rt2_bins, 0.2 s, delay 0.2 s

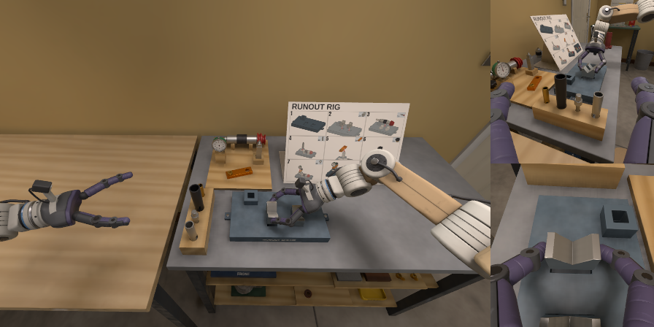R 456 -82 892, 1 80 -60, 100 0 1, 49, tips 0 -33 145, 0 33 146. L 396 288 1037, 35 -93 -7, -93 -36 5, 126, tips 0 75 146, 0 -74 147. Base. Head 1 44. Camera 101 2 1430, 72 1 -69, 1 -100 0

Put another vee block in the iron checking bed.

0 128 127 120 128 128 128 186 128 128 128 128 128 128 128 128 128 128 128 128 0 128 128 128 128 128 128 128 128 128 128 128
